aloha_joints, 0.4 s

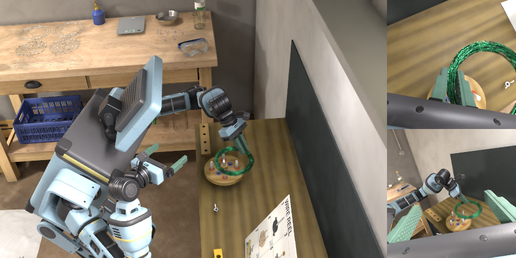R joints 95 30 -5 139 -94 76 20, 387 -100 388, 38 92 -7, 92 -38 4, 110. L joints 108 47 -52 112 -109 93 31, 576 214 160, 48 -21 -85, -42 -91 -1, 14. Torso joints 304. Camera 802 -1116 1375, -24 74 -63, 96 26 -6
[1.887, 0.822, -0.903, 1.956, -1.902, 1.618, 0.548, 0.13, 1.653, 0.519, -0.094, 2.421, -1.648, 1.324, 0.351, 1.00, 0.304]

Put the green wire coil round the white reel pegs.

[1.794, 1.018, -0.814, 2.047, -1.734, 1.540, 0.327, 0.07, 1.652, 0.519, -0.093, 2.421, -1.647, 1.324, 0.350, 1.00, 0.304]
